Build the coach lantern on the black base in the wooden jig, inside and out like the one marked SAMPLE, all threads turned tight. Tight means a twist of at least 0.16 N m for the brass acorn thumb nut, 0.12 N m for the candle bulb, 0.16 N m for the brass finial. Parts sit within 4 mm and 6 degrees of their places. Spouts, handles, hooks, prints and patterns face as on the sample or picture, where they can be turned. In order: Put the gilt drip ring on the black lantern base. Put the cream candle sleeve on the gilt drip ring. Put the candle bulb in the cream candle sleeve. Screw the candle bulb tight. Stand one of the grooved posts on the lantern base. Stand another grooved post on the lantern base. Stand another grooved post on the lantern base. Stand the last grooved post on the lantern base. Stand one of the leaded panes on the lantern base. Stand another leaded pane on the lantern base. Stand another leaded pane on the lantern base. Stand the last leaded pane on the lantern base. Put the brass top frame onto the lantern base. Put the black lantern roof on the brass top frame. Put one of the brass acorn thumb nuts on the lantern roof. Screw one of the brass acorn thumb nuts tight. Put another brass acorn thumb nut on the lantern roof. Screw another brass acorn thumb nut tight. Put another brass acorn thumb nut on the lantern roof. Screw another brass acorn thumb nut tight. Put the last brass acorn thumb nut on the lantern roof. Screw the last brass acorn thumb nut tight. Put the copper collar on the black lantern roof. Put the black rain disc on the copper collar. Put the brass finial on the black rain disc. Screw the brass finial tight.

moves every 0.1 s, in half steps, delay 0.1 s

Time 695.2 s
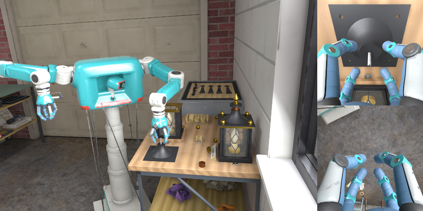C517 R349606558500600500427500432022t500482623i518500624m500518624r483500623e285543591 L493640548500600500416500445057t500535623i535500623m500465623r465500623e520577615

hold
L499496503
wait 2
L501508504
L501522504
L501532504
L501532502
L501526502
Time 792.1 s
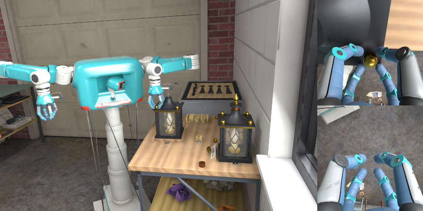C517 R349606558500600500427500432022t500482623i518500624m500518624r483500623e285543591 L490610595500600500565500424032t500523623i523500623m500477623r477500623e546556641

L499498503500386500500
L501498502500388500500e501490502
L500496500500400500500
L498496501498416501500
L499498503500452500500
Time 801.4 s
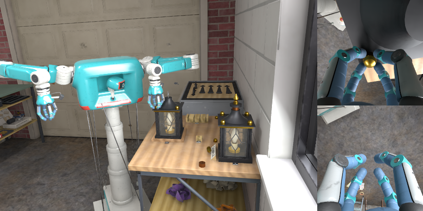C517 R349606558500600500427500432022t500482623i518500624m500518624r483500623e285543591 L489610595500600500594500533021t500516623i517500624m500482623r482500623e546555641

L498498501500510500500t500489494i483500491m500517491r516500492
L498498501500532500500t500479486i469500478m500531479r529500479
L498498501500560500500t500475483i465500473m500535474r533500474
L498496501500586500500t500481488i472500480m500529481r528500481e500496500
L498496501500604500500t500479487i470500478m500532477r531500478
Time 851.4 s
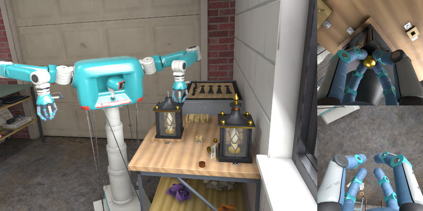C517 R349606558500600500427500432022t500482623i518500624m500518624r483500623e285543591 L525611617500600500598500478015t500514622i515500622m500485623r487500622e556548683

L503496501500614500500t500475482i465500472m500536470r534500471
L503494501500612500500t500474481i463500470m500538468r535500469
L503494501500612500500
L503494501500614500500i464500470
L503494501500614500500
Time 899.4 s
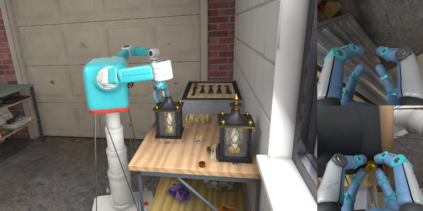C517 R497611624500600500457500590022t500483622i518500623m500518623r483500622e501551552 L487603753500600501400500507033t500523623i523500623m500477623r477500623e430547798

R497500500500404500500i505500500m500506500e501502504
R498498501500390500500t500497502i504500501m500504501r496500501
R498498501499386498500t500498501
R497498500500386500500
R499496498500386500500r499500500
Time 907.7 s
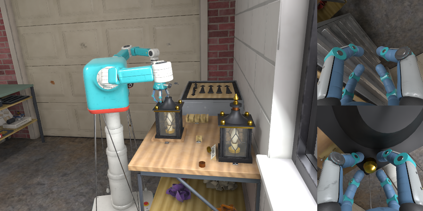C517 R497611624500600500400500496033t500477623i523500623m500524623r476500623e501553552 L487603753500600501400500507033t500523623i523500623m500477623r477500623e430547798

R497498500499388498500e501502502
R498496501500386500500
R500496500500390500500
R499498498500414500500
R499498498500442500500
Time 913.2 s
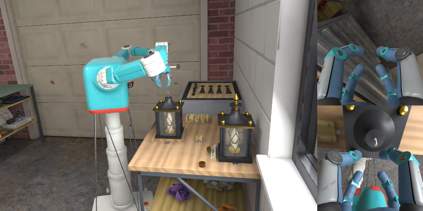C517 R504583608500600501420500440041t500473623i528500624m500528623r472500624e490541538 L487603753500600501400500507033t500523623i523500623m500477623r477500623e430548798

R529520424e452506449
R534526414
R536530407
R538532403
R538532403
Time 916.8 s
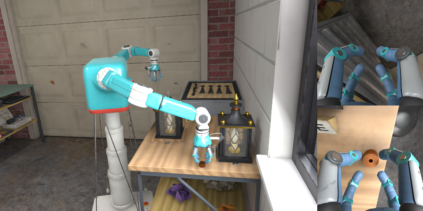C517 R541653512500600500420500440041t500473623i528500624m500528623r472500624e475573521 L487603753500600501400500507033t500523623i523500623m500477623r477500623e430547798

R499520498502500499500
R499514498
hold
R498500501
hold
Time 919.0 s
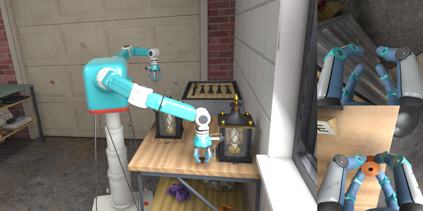C517 R542651512500600500420500440022t500483623i518500624m500519623r483500623e474572520 L487603753500600501400500507033t500523623i523500623m500477623r477500623e430547798

R495420509
R492428516500496500500
R489434524500490500500
R486438534500488500500
R482444542501486502500
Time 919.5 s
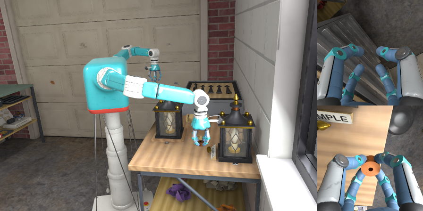C517 R540631516501600500422501437022t500483623i518500624m500519623r483500623e469561517 L487603753500600501400500507033t500523623i523500623m500477623r477500623e430547798

R480450552501484502500
R476456563500484500500
R472456574500484500500
R467454584500484500500e492474499
R467452590500484500500e497474502
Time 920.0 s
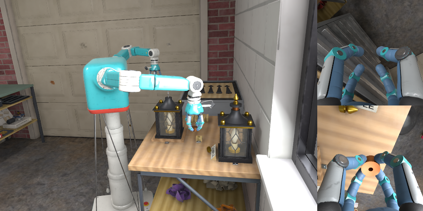C517 R535618531500600500432500427022t500483623i518500624m500519623r483500623e465554515 L487603753500600501400500507033t500523623i523500623m500477623r477500623e430547798

R465452591500486500500
R464454590501486502500
R466452589501484502500
R465452591500484500500
R465452591500484500500
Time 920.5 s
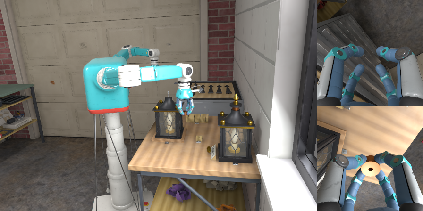C517 R526606556500600500443500418022t500483623i518500624m500519623r483500623e466549516 L487603753500600501400500507033t500523623i523500623m500477623r477500623e430547798

R464454590500484500500
R466454589500484500500
R467454590500484500500
R467452590501484502500e547486537
R467454590501486502500e548482541
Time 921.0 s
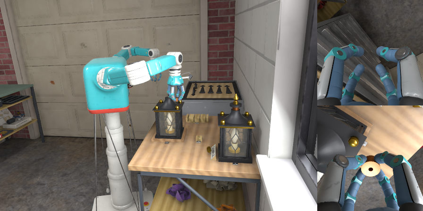C517 R517594580500600500456500410022t500483623i518500624m500519623r483500623e475547522 L487603753500600501400500507033t500523623i523500623m500477623r477500623e430547798

R466456589500486500500
R468466582500484500500
R472478568500484500500
R480496546500488500500
R489508524501490502500
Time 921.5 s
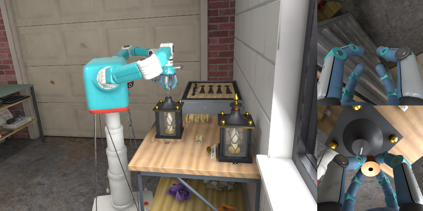C517 R509585603500600500469500405022t500483623i518500624m500519623r483500623e488543535 L487603753500600501400500507033t500523623i523500623m500477623r477500623e430547798

R495508509
hold
hold
hold
R501504502
R505510503
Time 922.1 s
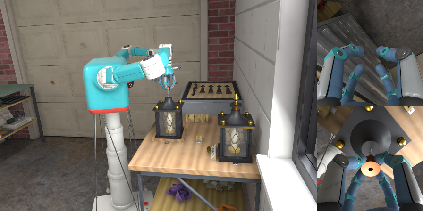C517 R508586606499600500473500404022t500483623i518500624m500519623r483500623e490544537 L487603753500600501400500507033t500523623i523500623m500477623r477500623e430547798

R504512502
R501510502
R497508500
R497508500
hold
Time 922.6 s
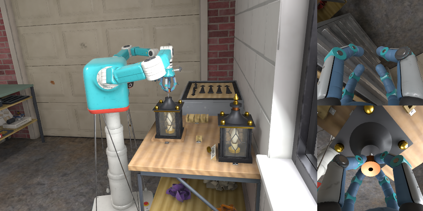C517 R509589607499600500473500404022t500483623i518500624m500519623r483500623e491546538 L487603753500600501400500507033t500523623i523500623m500477623r477500623e430547798

hold
hold
R498508501
R498520501
R499528498
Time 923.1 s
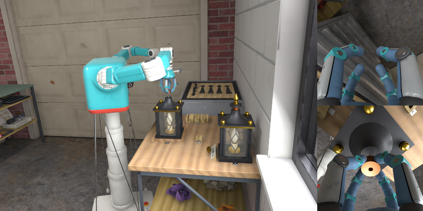C517 R509592607499600500473500404022t500483623i518500624m500519623r483500623e491547538 L487603753500600501400500507033t500523623i523500623m500477623r477500623e430547798

R499528498
R497520500
R498512501
hold
hold
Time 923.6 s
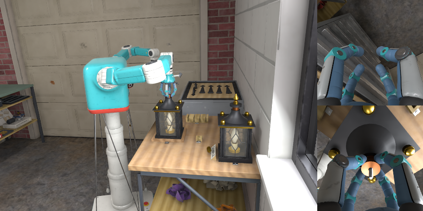C517 R509598607499600500473500404022t500483623i518500624m500519623r483500623e491550537 L487603753500600501400500507033t500523623i523500623m500477623r477500623e430547798

hold
Rt500506497i489500495m500490495r511500495
Rt500501500i499500500m500499500r501500500
Rt500498500i501500500m500501500r499500500
Rt500497500i503500500m500502500r498500500
Rt500496499i503500499m500503499r497500499
Rt500492499i508500499m500508499r492500499
Rt500490500i511500499m500510500r489500499
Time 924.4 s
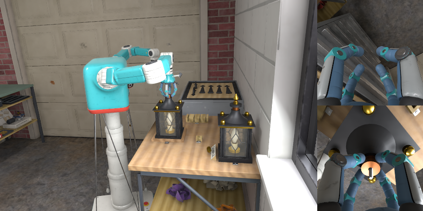C517 R509598607499600500473500404029t500479623i521500623m500522623r479500623e491550537 L487603753500600501400500507033t500523623i523500623m500477623r477500623e430547798

Ri509500500m500508501r491500500
Ri505500500
hold
Rt500499500
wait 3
R497490500
R497474500
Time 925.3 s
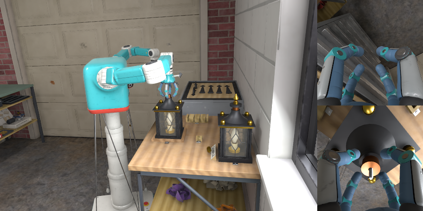C517 R509598607499600500473500404048t500470623i531500623m500531624r470500623e491550537 L487603753500600501400500507033t500523623i523500623m500477623r477500623e430547798

R499460498500504497500
R500454497500512497500
R502454493500520500500
R507454489502530499500
R514464482500536497500e485476491
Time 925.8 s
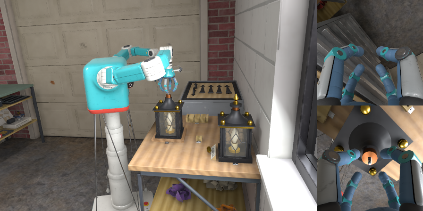C517 R509589606500600501466501406048t500470623i531500623m500531624r470500623e490546537 L487603753500600501400500507033t500523623i523500623m500477623r477500623e430547798

R520478471500538497500e482482486
R524494466502538499500
R525508465503538498500
R525520467503538498500
R524524469502536499500
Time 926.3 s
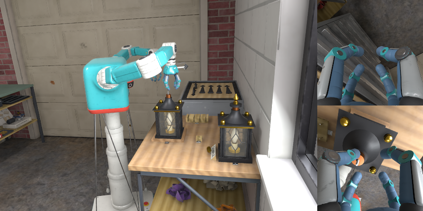C517 R515585599503600502436503423048t500470623i531500623m500531624r470500623e485543533 L487603753500600501400500507033t500523623i523500623m500477623r477500623e430547798

R524524469500536497500
R524522469502538496500
R524524469503538498500
R522524467503538498500
R522524470503536498500
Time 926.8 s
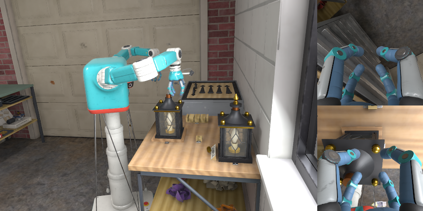C517 R522592590505600502413506450048t500470623i531500623m500531624r470500623e481545528 L487603753500600501400500507033t500523623i523500623m500477623r477500623e430547798

R524524469503536498500
R524524469503538498500
R522524467503538498500
R524524469504536499500
R524524469504536499500
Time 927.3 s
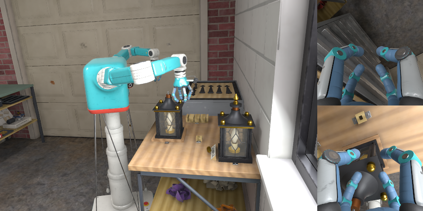C517 R528599581508600502402508483048t500470623i531500623m500531624r470500623e478548525 L487603753500600501400500507033t500523623i523500623m500477623r477500623e430547798

R524524469504538499500
R522522470503538498500
R522524470503536498500
R524524469506536498500
R522524467506538498500e493502495
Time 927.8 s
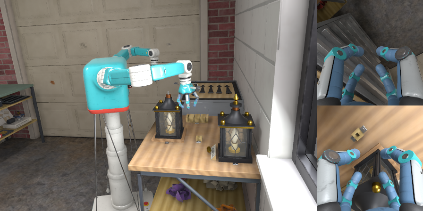C517 R535606573510599503402510518048t500470623i531500623m500531624r470500623e476551523 L487603753500600501400500507033t500523623i523500623m500477623r477500623e430547798

R522524467506538498500
R522522470504536499500
R522526470504536499500
R523528471506538498500
R520528471506538498500
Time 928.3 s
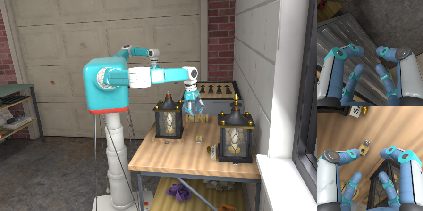C517 R541613564513599504414509551048t500470623i531500623m500531624r470500623e475553522 L487603753500600501400500507033t500523623i523500623m500477623r477500623e430547798

R520528471506536498500
R522530473507536499500
R520530474507538499500
R519532475506538501500
R519532475506536498500
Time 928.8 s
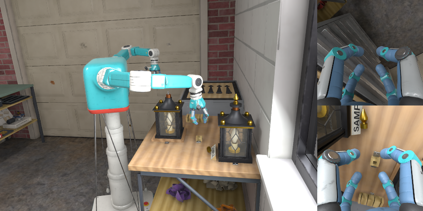C517 R547622557515599505437506578048t500470623i531500623m500531624r470500623e476557521 L487603753500600501400500507033t500523623i523500623m500477623r477500623e430547798

R517534476506536498500
R515536478507536499500
R514538479507536499500
R514540482507536499500
R510542484507538499500
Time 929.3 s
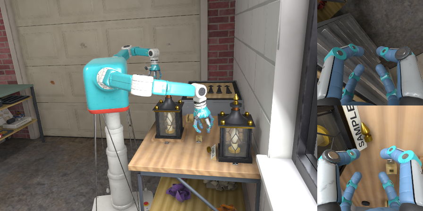C517 R552632550518598506467501594048t500470623i531500623m500531624r470500623e477562522 L487603753500600501400500507033t500523623i523500623m500477623r477500623e430547798

R508542488507538499500
R507542489507536499500
R505540493507532499500
R502538496507526499500
R500524497504518499500
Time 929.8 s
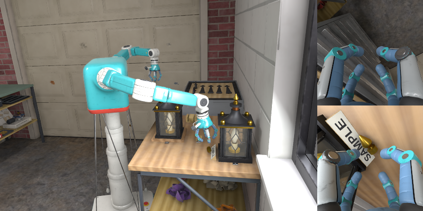C517 R555644547520598506500494600048t500470623i531500623m500531624r470500623e479568524 L487603753500600501400500507033t500523623i523500623m500477623r477500623e430547798

R499510498
hold
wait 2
Rm500497501
Rm500494499
Rm500492498
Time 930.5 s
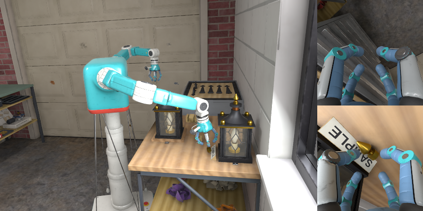C517 R555648547521598506508492599048t500470623i531500623m500531624r470500623e479570524 L487603753500600501400500507033t500523623i523500623m500477623r477500623e430547798

Rm500492497
Rm500492497
Rm500492497
Rm500492497
Rm500493496
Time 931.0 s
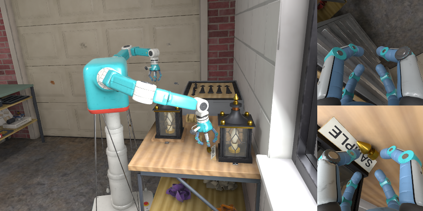C517 R555648547521598506507492599036t500470623i531500623m500519620r470500623e479570524 L487603753500600501400500507033t500523623i523500623m500477623r477500623e430547798

Rm500493496
Rm500493496
Rm500493496
Rm500493496
Rt500490501i496500501m500494496r504500501
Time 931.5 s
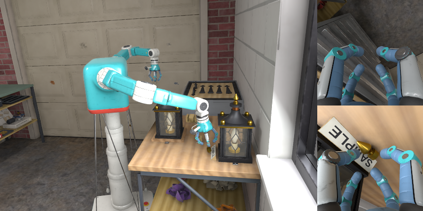C517 R555648547521598506507492599026t500470623i531500623m500509615r470500623e479570524 L487603753500600501400500507033t500523623i523500623m500477623r477500623e430547798

Rt500488501m500494496
Rt500489500i496500500m500494495r504500500
Rt500491499i495500499m500494495r505500499
Rm500494495
Rt500497500m500494495
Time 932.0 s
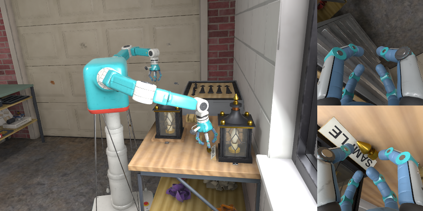C517 R555648547521598506508492599030t500457623i526500623m500500609r474500623e479570524 L487603753500600501400500507033t500523623i523500623m500477623r477500623e430547798

Ri498500500m500495495
Rm500495494r501500500
Rm500495494
Rm500495494
Rm500496494
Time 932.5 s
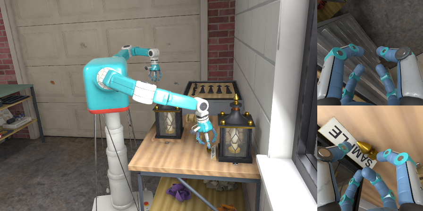C517 R555648547521598506508492599026t500454623i523500623m500493601r477500623e479570524 L487603753500600501400500507033t500523623i523500623m500477623r477500623e430547798

Rm500496494
Rm500496494
R498498501m500496494
R500508500m500496494
R499520498m500497494
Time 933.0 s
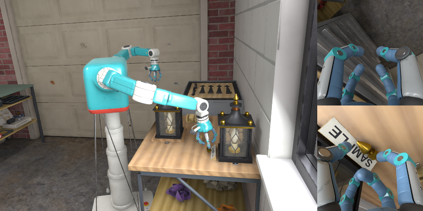C517 R555648547521598506508492599020t500454623i523500623m500487593r477500623e479570524 L487603753500600501400500507033t500523623i523500623m500477623r477500623e430547798

R498528497m500497494
R499530498m500497494
R499526498m500498494
R496516498
R494510499m500500497
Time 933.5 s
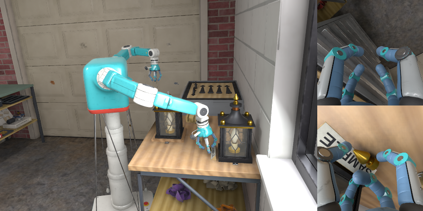C517 R555655547520598506507492599015t500454623i523500623m500483584r477500623e480574525 L487603753500600501400500507033t500523623i523500623m500477623r477500623e430547798

R494508502m500500497
R494506502
R496504501m500500498
R497502500
R497500500
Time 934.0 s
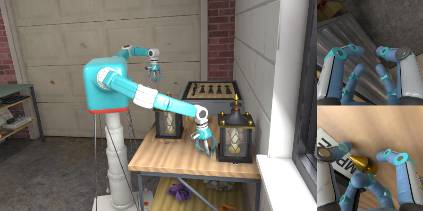C517 R554658547521598506507492599015t500454623i523500623m500482580r477500623e480575525 L487603753500600501400500507033t500523623i523500623m500477623r477500623e430547798

hold
hold
hold
Ri496500501r504500501
hold
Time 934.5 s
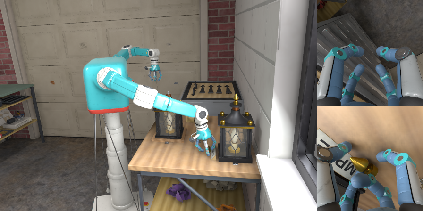C517 R554658547521598506507492599015t500454623i523500623m500483579r477500623e480575525 L487603753500600501400500507033t500523623i523500623m500477623r477500623e430547798

hold
Ri496500501r504500501
hold
Ri496500500r504500500
Ri496500500r504500500
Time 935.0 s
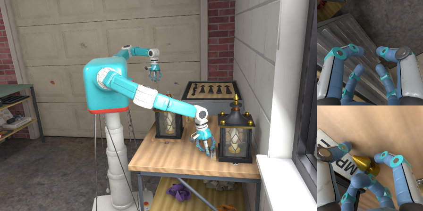C517 R554658547521598506507492599015t500454623i518500625m500483579r481500625e480575525 L487603753500600501400500507033t500523623i523500623m500477623r477500623e430547798

hold
Ri496500500r504500500
Ri496500500r504500500
Ri495500499r505500499
Ri494500498r505500499
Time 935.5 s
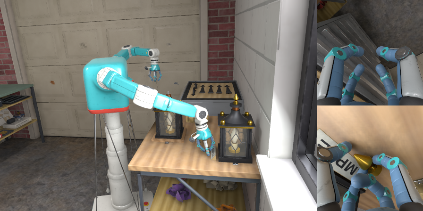C517 R554658547521598506507492599015t500454623i514500625m500483579r486500625e480575525 L487603753500600501400500507033t500523623i523500623m500477623r477500623e430547798

Ri494500498r506500498
R499496498500502500500
R499496498502504499500
hold
R498498501500498500500
